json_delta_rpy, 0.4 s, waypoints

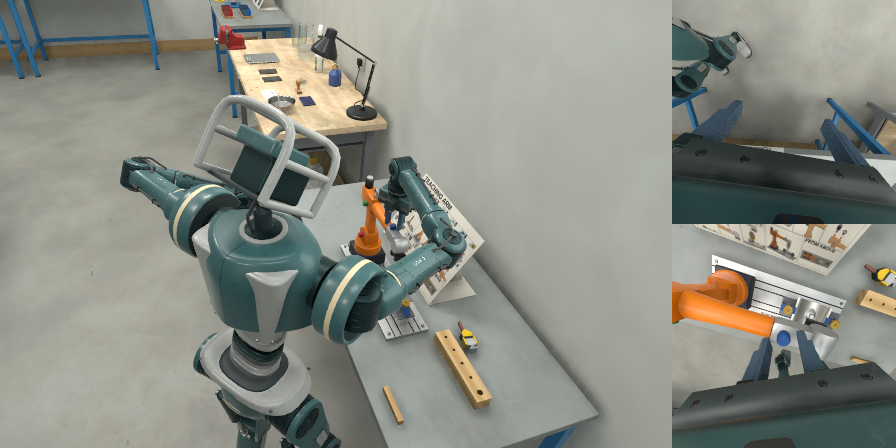R 549 -60 1072, 3 1 -100, -12 -99 -1, 35. L 300 343 930, 0 0 -100, 71 70 0, 110. Base. Camera -506 -524 1956, 66 42 -62, 57 -82 5

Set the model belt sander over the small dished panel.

{"right": {"position": {"x": -8.3, "y": -66.3, "z": 27.5}, "rotation": {"roll": 0.5, "pitch": -0.1, "yaw": -12.8}, "grip": 0.50}, "left": {"position": {"x": -0.1, "y": 0.1, "z": 0.0}}, "base": {"forward": 0.0, "left": 0.1, "turn_left": 0.0}}
